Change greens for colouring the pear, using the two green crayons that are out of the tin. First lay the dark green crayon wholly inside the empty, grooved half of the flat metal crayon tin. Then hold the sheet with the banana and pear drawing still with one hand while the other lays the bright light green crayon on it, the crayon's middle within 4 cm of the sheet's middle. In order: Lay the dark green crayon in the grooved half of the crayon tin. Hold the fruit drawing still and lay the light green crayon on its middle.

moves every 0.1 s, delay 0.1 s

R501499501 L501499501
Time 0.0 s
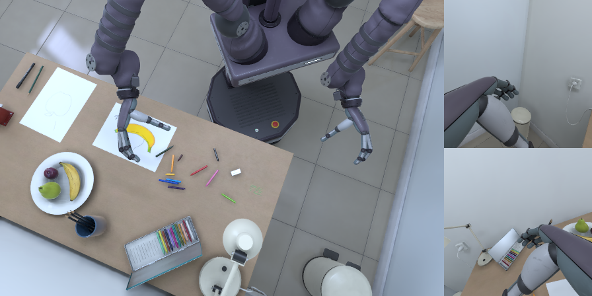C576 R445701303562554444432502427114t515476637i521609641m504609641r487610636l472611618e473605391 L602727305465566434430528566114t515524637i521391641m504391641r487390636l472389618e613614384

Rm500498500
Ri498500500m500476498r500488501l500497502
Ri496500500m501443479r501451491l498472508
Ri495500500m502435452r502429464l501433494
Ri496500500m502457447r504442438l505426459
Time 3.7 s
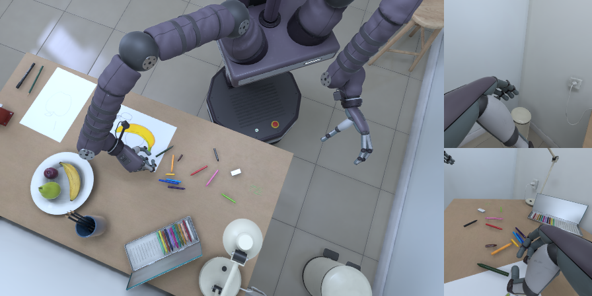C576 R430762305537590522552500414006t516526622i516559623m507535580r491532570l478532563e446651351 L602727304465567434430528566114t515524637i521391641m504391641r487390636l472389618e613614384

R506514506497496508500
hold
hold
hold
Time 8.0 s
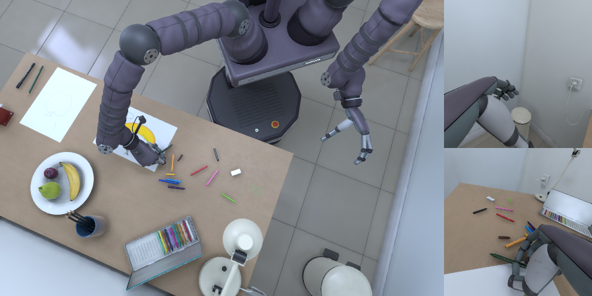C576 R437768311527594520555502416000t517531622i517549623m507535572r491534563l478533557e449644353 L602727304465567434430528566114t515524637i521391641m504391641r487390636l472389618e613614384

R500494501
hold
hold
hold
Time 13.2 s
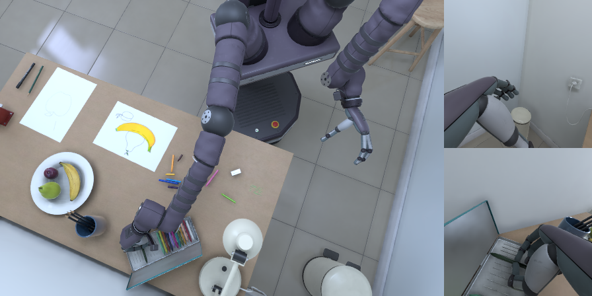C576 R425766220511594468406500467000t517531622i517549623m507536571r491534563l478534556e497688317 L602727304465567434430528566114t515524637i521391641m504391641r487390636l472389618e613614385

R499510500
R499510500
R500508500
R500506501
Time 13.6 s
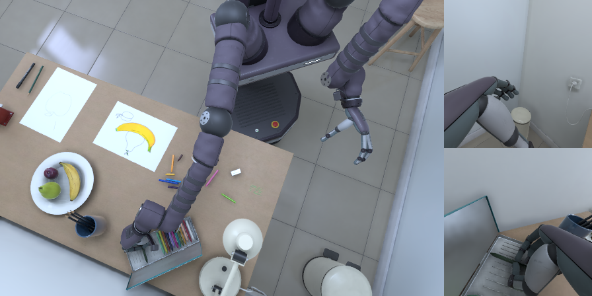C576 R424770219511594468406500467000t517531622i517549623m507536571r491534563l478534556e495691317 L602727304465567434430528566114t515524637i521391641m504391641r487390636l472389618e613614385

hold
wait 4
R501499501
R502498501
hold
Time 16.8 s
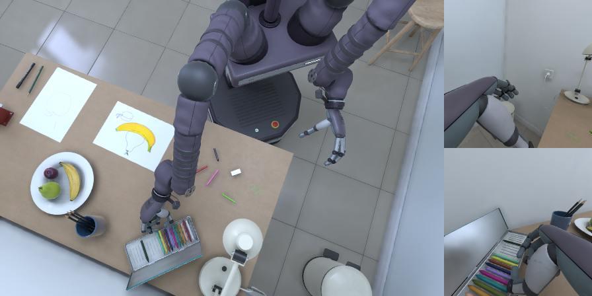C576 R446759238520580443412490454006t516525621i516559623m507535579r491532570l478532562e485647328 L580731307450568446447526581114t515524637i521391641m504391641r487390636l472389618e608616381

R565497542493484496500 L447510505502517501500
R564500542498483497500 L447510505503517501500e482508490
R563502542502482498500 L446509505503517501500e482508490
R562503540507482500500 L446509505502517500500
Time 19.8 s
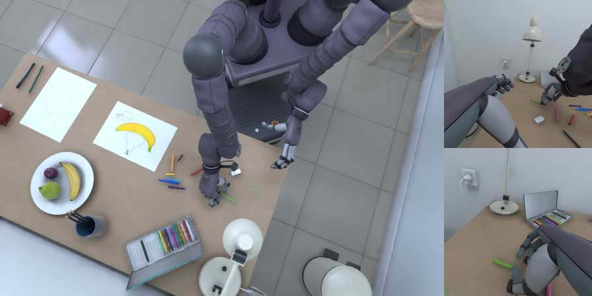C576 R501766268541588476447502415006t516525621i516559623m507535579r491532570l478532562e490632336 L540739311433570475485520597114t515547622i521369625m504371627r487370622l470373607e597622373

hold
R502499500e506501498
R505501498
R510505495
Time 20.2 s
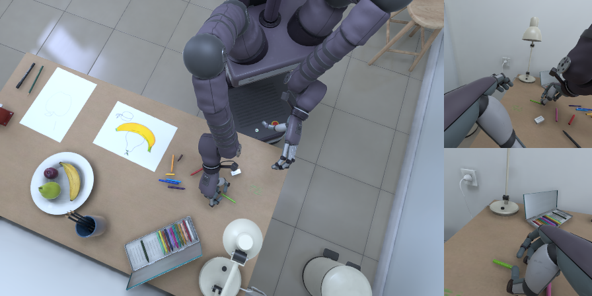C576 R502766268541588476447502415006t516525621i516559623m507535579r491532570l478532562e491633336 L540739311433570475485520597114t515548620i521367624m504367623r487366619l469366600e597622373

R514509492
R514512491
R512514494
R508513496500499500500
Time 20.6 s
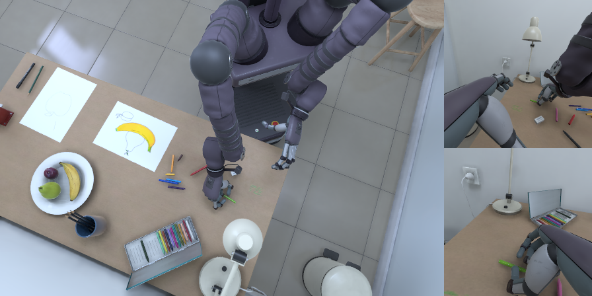C576 R505769265541588477447502415006t516525621i516559623m507535579r491532570l478532562e494635333 L540739311433570475485520597114t515548620i521367624m504367623r487366619l469366600e597622373

R504511499
R502507500
R501504501
hold
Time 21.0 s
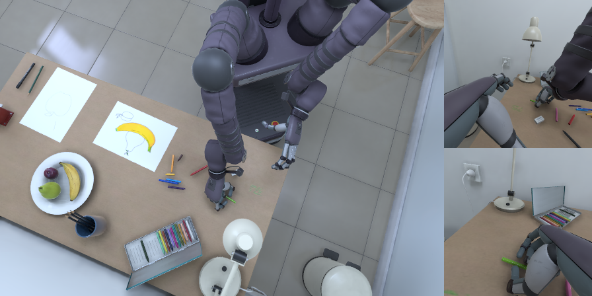C576 R506773265541588477448502415006t516525621i516559623m507535579r491532570l478532562e495638331 L540739311433570475485520597114t515548620i521367624m504367623r487366619l469366600e597622373

hold
Rt500503500i500497500
R501500501t500505500i500495500
hold
Ri501495500
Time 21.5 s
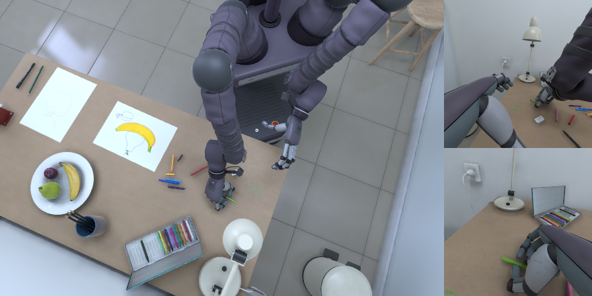C576 R506773265541588477448502415003t516528622i516556622m507535579r491532570l478532562e495639330 L540739311433570475485520597114t515548620i521367624m504367623r487366619l469366600e597622373

Ri500496500
Rt500501500i500496500
Rt500502500i500496500
Rt501503500i501496500
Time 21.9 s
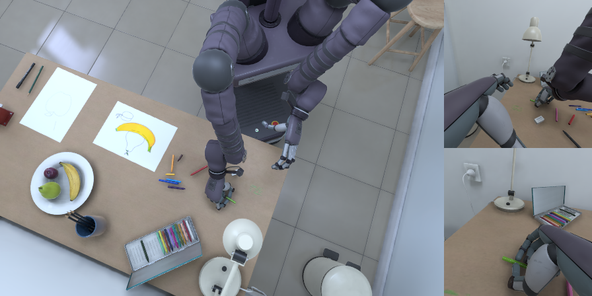C576 R507773265541588477448502415000t516531621i517551622m507535579r491532570l478532562e495639330 L540739311433570475485520597114t515548620i521367624m504367623r487366619l469366600e597622373

Rt500499500i500500501
Rt500501499i500499499m499500499r500500499l500500499
Rt500502499i500498499m500500496r500500496l500500497
Rt500503499
Ri500497499m500500496r500500496l500500497
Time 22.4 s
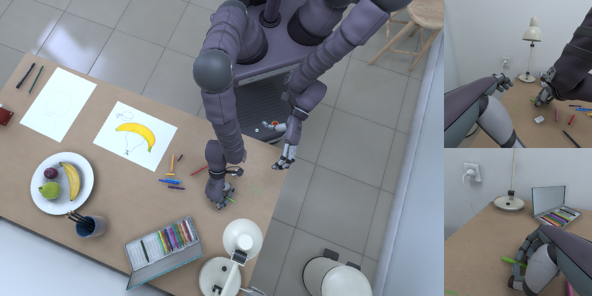C576 R507773265541588477448502415000t517531621i517549622m507535577r491533567l478532560e495639330 L540739311433570475485520597114t515548620i521367624m504367623r487366619l469366600e597622373

Rt500503499m500500496r500501496l500501497
R500496501m500500496
R500493501m500501497r500501498l500501498
R500489501r500501499l499501498
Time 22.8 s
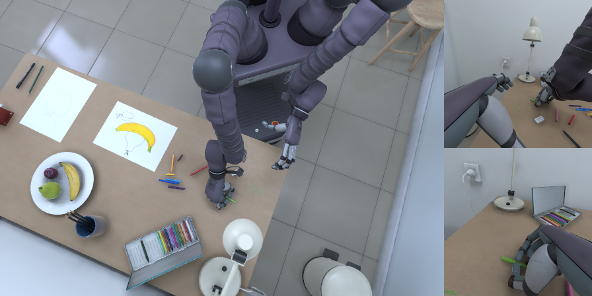C576 R507773265541588477448502415000t517531621i517549622m507535572r491533563l478533557e495639330 L540739311433570475485520597114t515548620i521367624m504367623r487366619l469366600e597622373

R501486501t500502500i500498499l500501499
R501483501m500500501
R501482501r500500501l500500501
R500486501
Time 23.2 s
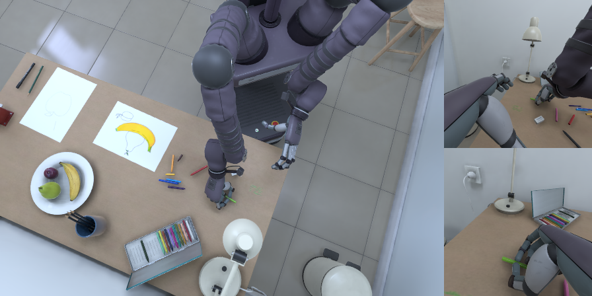C576 R507769265541588477448502415000t517531622i517549623m507536571r491534562l478534555e495636332 L540739311433570475485520597114t515548620i521367624m504367623r487366619l469366600e597622373

hold
hold
hold
hold
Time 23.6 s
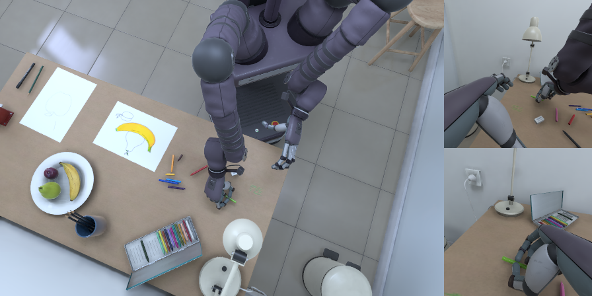C576 R507766265541588477448502415000t517531622i517549623m507535572r491534563l477534556e495634334 L540739311433570475485520597114t515548620i521367624m504367623r487366619l469366600e597622373

R493493506498502498500 L498500501500501500500t500492508i500511509m500511510r500511510l502510510
R485488512495503495500 L494500502500502501500t500494507i500501501m500500501r500506505l501505506
R471485522490505492500 L487501503500503502500t500497503i500502500m500500499r500505504l501504504
R460486530487507489500 L480502503500504502500t500497503i500505504m500505504r500504503l501504503
R450487537484508487500 L472503503500505503500t500495504i500504504m500505504
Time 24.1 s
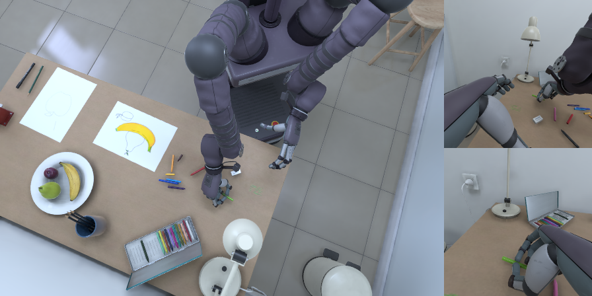C576 R503764267543586472446500416000t517531622i517549623m507535572r491534563l477534556e490632336 L539739311432569476486519597114t515542626i521370626m504369626r487373625l470373607e597623372

R445488541483508486500 L464504504500507504500t500499500i500504503m500505504
R442490544483508487500 L455506505501509506500t500499500i500503502m500503502
R442491545484508487500 L448507505501510507500t500501498i500501501m500501500e481519486
R441493545485508489500t500503499i500497499 L440508506501511507500t500497501i500503501m500501500
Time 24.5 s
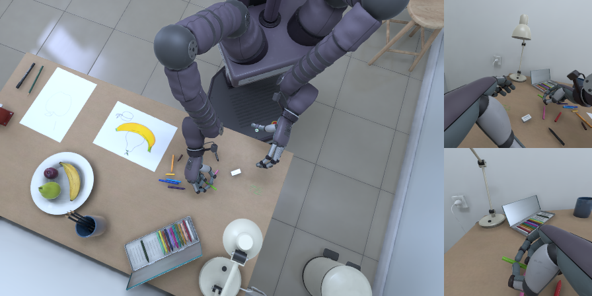C576 R486760278551573455438494422000t517531622i517549623m507535572r491534563l477534556e471634343 L528740312428567481492519598114t515540628i521376631m504376631r487377628l471377610e594626369

R441494545487508491500m500500499r500500499 L434509507501512507500t500499500i500501500m500500501
R440495545490507493500i501496498m500501499l500500499 L430510507502513506500t500497502i500502501m500502501
R440496545493507495500 L429511507502513505500t500500501i500499500m500499500
R440496544497506498500r500500499 L428511507502512504500t500497503i500501501m500500499
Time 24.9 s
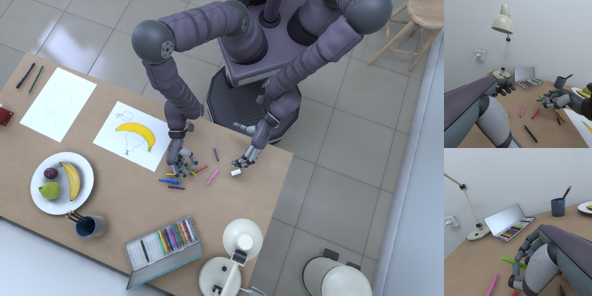C576 R465757292553559439430490429000t517532622i517549623m507536571r491534562l477534556e455638352 L505743315421561494505516599114t515537629i521379633m504378632r487377628l471377610e584636364

R441497543499505500500i500497498 L428511507502512503500t500501500i500499500m500500501e465528492
R441497542503505502500m500500501r500500501l500500501 L428511507502512502500t500497501i500502500m500502501e462528495
R440499542506504504500 L428512507501512501500t500501499i500499500m500501501
R441499542509504506500 L428513507501512499500i500499500
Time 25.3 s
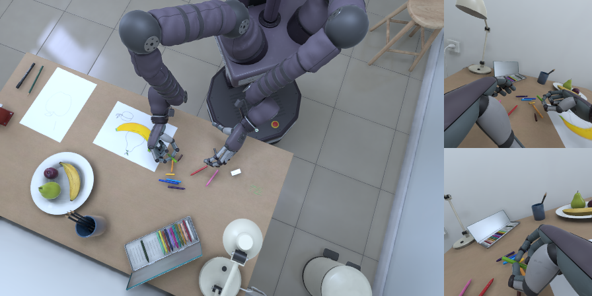C576 R449756303550558436426490433000t517532622i517549623m507536571r491534562l477534556e450638357 L485747317419558505516514598114t515536630i521379633m504378632r487377628l471377610e576642362

R441501541511503507500 L428514507500511498500
R445502538513503508500 L428514507500511496500
R449503535514503508500 L428515507500511495500
R455504531514502508500 L429517507499511494500
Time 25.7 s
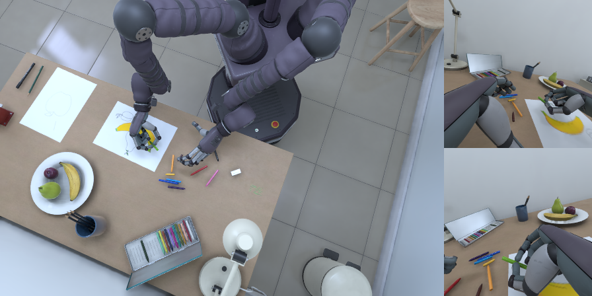C576 R430757316544568441425492435000t517532622i517549623m507536571r491534563l477534556e448635364 L462751319421559516529513595114t515537630i521378633m504378633r487377628l471377610e564652362

R461505527513502507500 L431519507499510494500
R468507522512501506500 L438521507498509494500
R473508518511501505500 L447523506498508494500
R479508514509501504500e500503495 L461523504498507495500
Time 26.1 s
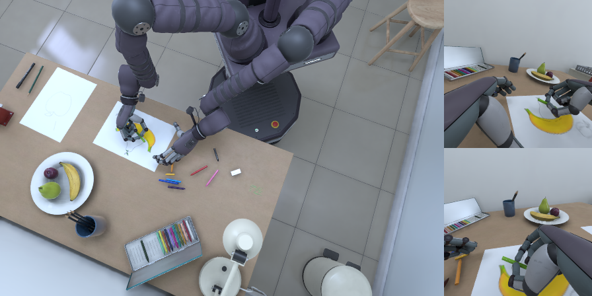C576 R415760326536580452424496435000t517532622i517549623m507536571r491534563l477534556e447633366 L438759322429565526542511590114t515537630i521378633m504378633r487377628l471377610e547668366

R484508511507501504500 L475521503498505496500
R488508509506500503500 L487518501
R491508507505500503500 L494514501
R493508506505500503500 L498511501
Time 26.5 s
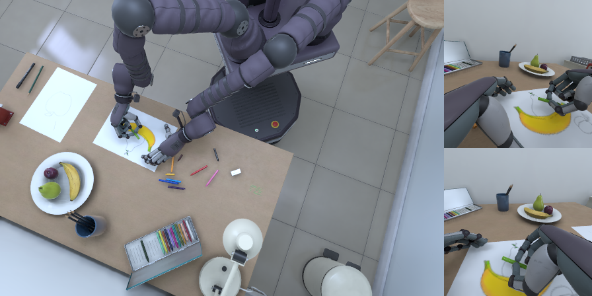C576 R409764330533585459424498436000t517532622i517549623m507536571r491534563l477534556e447635365 L430766323433568529548510587114t515537630i521378633m504378633r487377628l471377610e543677368

R494508504504501503500 L500508500
R496509503504501502500 L501507500
R498509502504500502500 L501505500
R499510502503500501500
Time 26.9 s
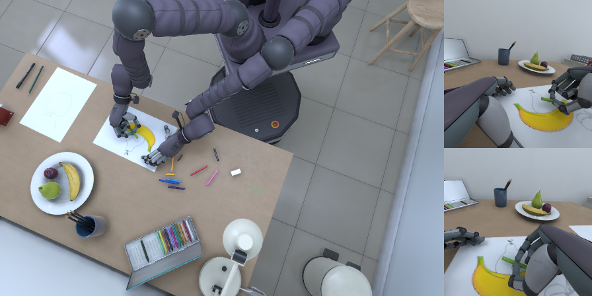C576 R407766331530587462423499436000t517532622i517549623m507536571r491534563l477534556e447636364 L429768323433569528548511587114t515537630i521378633m504378633r488377628l471377610e542679368

R500511501
R500510501 Lt500500501r498500500
R501508500
R501505501 Lt499500500r497500500
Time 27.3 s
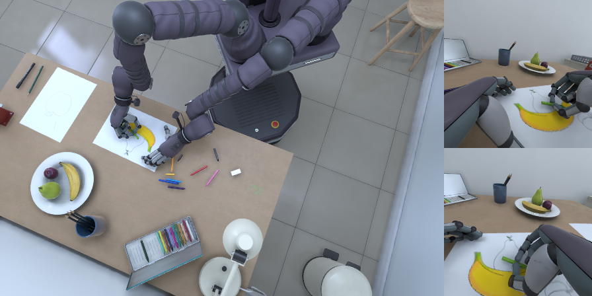C576 R407770332530589464423500436000t517532622i517549623m507536571r491534563l477534556e446638362 L429769322433569528547511587114t516537630i521378633m504378633r489377628l471377610e542680368

Lt498500500
Lr496500500
Lt497499500
hold
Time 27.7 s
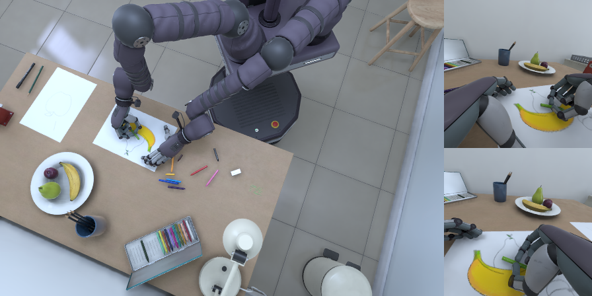C576 R407771332530589464423500436000t517532622i517549623m507536571r491534563l477534556e446640362 L429769323433569528548511587114t516538630i521378633m504378633r488378628l471377610e542680368

L502503502
Lr496500501
R501501500
R501502500 Lr496500501
Lt497499501
R500501501
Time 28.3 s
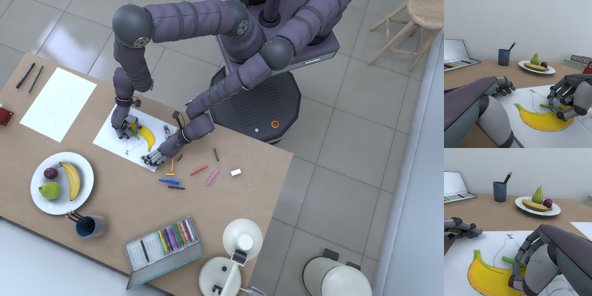C576 R407772332530589464423500436000t517532622i517549623m507536571r491534563l477534556e446640361 L429769323433568528548512587114t516537630i521378633m504378633r488377628l471377610e542680368

R500500501
Lr496500500
Lt497499500
hold
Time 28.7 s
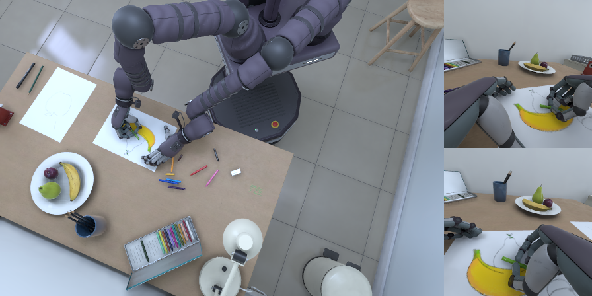C576 R407772332530589464423500436000t517532622i517549623m507536571r491534563l477534556e445640361 L429769323433569528548512587114t516537630i521378633m504378633r488377628l471377610e542680368

Rt500502500 Lr496500500
R501498501t500501500i500499500
R501497501t500499500i500501500
R501496501t500497500i500503500
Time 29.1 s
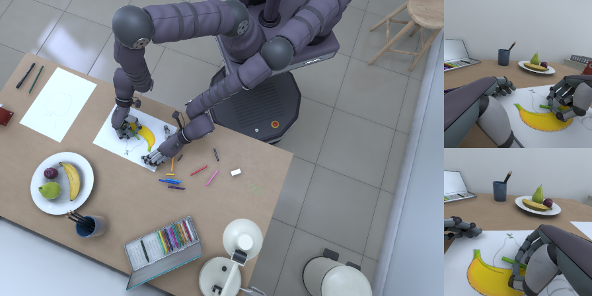C576 R407772332530589464423500436000t517531622i517549623m507536571r491534563l477534556e445640361 L429769323433569528548512587114t515537630i521378633m504378633r488377628l471377610e542680368

R501494500t499494500i499505500 Lt496499501
R501491500t499486501i498517500m500500503r500499503l500499503
R500488500t499482505i498527508r500498505l500498504 Lr496500501
R500484501t499482507i499522508m500499506r500498505l500499505
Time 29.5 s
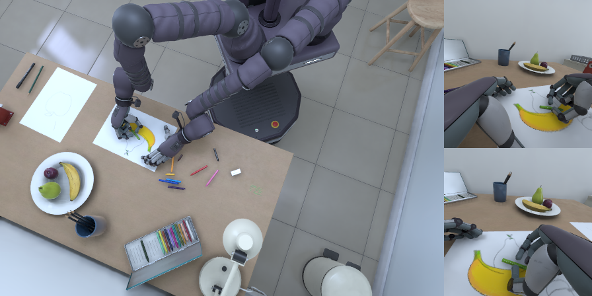C576 R407770332530589464423500436013t516521623i516562624m507536573r491534565l477533558e446638362 L429768323433568528548511587114t515537630i521378633m504378633r488377628l471377610e542680368

R500481501499500500500t499487507m499499505r500499504l500499503
R499480502498500499500t499493503m499499504
R499480503496500497500t500497501m500500502l500500501
R497480507495500495500 Lt496499500
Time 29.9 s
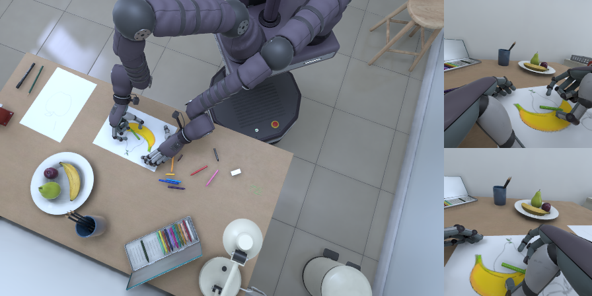C576 R407765332530588464423500436037t515505630i515579631m506535579r491532570l477532562e448634365 L429768323433568528548511587114t515537630i521378633m504378633r488377628l471377610e542680368

R495480511493500494500 L502503501
R492480514493500494500 L502501501
R491481516492500494500 L502497501
R490482517492500493500 L502492501t497499500
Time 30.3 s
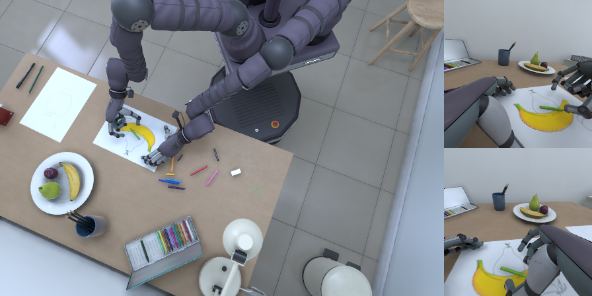C576 R405759334535584458423500436038t515504630i515579631m507535579r491532570l477532563e446632370 L429768323433569528548511587114t514537630i521378633m504378633r487377629l471377610e542679368

R490483518492500493500 L503485501r497501500
R489484519492500493500 L507476502t501500500
R489484520492500493500 L513467502t503501500r502500500
R489485520492500493500 L524463504r503500500
